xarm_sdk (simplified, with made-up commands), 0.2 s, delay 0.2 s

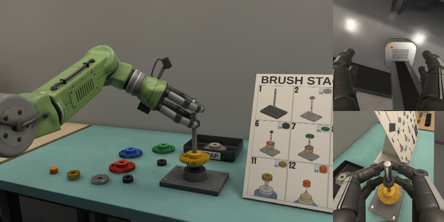R 506 -539 176, 7 -86 -50, -100 -8 0, 0, tips 18 -9 143, 18 5 143, -18 18 147, -18 -19 147. L 345 177 166, 0 0 -100, 0 -100 0, 126, tips 18 74 147, 18 -74 147, -18 -74 147, -18 74 147. Base. Camera -233 -551 360, 97 11 -23, 11 -99 -4
right.set_servo_cartesian([505.9, -538.8, 175.9, 180.0, -60.0, -85.5])
right.set_gripper_position(0)
right.move_thumb(18.3, -8.5, 143.4)
right.move_index(18.4, 5.3, 142.6)
right.move_middle(-18.4, 18.3, 146.7)
right.move_ring(-18.4, -18.6, 146.6)
left.set_servo_cartesian([345.3, 177.3, 165.9, 179.9, -0.2, 0.0])
left.set_gripper_position(850)
left.move_thumb(18.4, 74.0, 146.6)
left.move_index(18.4, -74.1, 146.5)
left.move_middle(-18.4, -74.1, 146.5)
left.move_ring(-18.4, 74.1, 146.5)
base.move(0.0, 0.0, 0.0)

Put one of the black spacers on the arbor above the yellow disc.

right.set_servo_cartesian([505.9, -538.3, 121.6, 180.2, -60.1, -85.5])
right.move_thumb(18.3, -8.0, 143.2)
right.move_index(18.4, 3.5, 141.9)
right.move_middle(-18.4, 4.1, 141.8)
right.move_ring(-18.4, -4.5, 141.7)
left.set_servo_cartesian([345.3, 177.6, 165.8, 179.9, -0.2, 0.0])
base.move(0.1, -0.2, 0.0)
